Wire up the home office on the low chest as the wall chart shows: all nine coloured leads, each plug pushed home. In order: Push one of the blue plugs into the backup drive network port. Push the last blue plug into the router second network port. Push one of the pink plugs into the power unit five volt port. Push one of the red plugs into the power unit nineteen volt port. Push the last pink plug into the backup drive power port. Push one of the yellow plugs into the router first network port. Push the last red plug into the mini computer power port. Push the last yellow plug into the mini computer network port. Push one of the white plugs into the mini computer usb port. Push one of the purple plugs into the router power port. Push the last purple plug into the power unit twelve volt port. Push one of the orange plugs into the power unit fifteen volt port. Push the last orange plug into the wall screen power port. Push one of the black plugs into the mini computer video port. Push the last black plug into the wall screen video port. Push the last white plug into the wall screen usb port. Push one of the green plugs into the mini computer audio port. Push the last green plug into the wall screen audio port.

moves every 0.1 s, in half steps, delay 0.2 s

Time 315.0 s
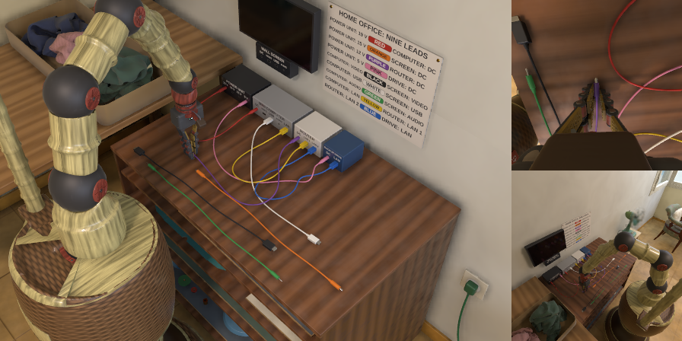C545 R441838609499600500577500563011e420682554

R500500496500500500497
hold
hold
hold
R499482497
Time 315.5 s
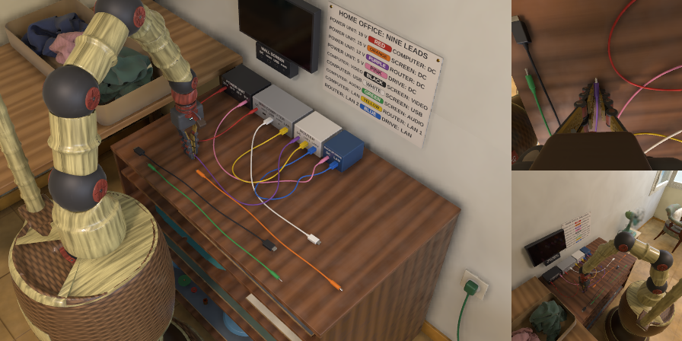C545 R441838609500600500577500564010e420682554

R501464503500506500495
R510446522500520500500
R517440537500534500500
R526440556500548500500
R529444566500556500500
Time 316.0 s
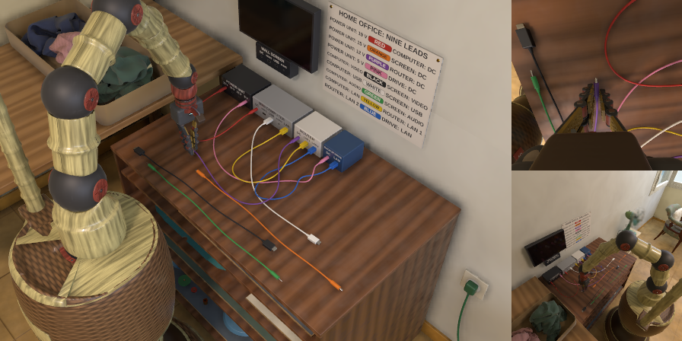C545 R443830612500600500585500553009e419678552

R530454569500560500500
R530466569501562498500
R531482567501562498500
R530490569503562499500
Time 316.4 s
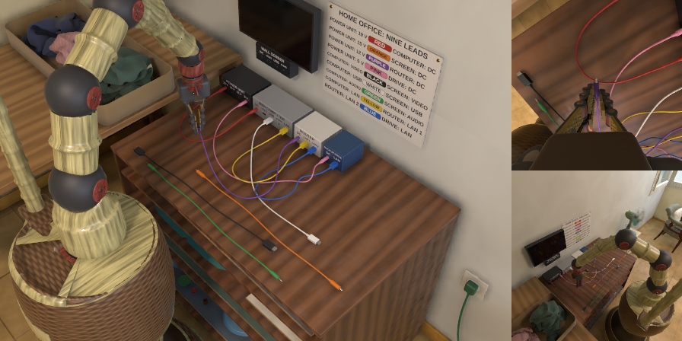C545 R448821625499600500598501520009e421679555

R530496569503562499500
R530498569502560501500
R530498569502560501500
R531498567501560498500
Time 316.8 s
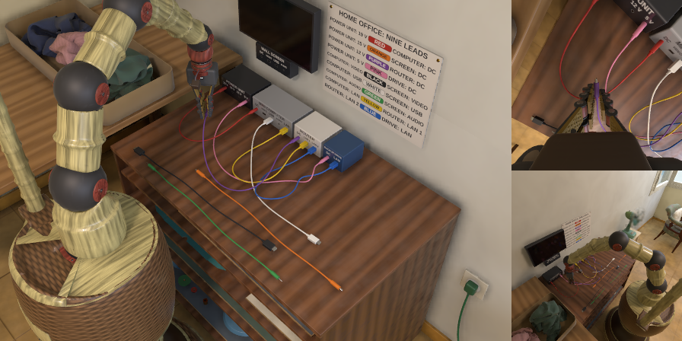C545 R454820639500600500597500476009e424686564

R529498566501560498500
R528504564503556499500
R530526554503542499500
R530546543503526499500
